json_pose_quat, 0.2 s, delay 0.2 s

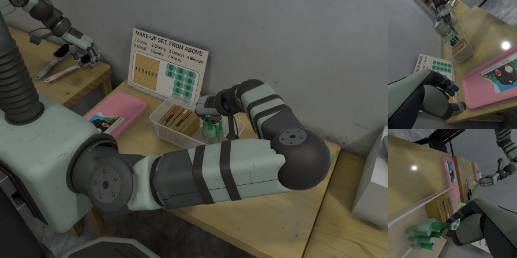R 440 -157 136, 41 12 -90, -23 97 3, 4, tips 13 26 104, 13 49 105, 6 38 53, -8 36 47. L 399 281 174, 1 0 -100, -47 88 -1, 23, tips 12 -22 104, 18 -57 105, 4 -57 106, -11 -57 102. Base. Camera -146 -520 795, 57 41 -71, 57 -82 -1
{"right": {"position": [0.440, -0.157, 0.136], "rotation": [0.216, -0.112, 0.969, 0.038], "gripper": 0.004, "thumb": [0.013, 0.026, 0.104], "index": [0.013, 0.049, 0.105], "middle": [0.006, 0.038, 0.053], "ring": [-0.008, 0.036, 0.047]}, "left": {"position": [0.399, 0.281, 0.174], "rotation": [0.004, -0.242, 0.970, -0.003], "gripper": 0.023, "thumb": [0.012, -0.022, 0.104], "index": [0.018, -0.057, 0.105], "middle": [0.004, -0.057, 0.106], "ring": [-0.011, -0.057, 0.102]}, "base": [0.000, 0.000, 0.000]}

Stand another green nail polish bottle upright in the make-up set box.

{"right": {"position": [0.441, -0.155, 0.089], "rotation": [0.218, -0.112, 0.969, 0.039], "gripper": 0.000, "thumb": [0.014, 0.040, 0.100], "index": [0.016, 0.035, 0.100], "ring": [-0.008, 0.035, 0.047]}, "left": {"rotation": [0.004, -0.242, 0.970, -0.004], "thumb": [0.013, -0.021, 0.104], "ring": [-0.011, -0.056, 0.102]}}
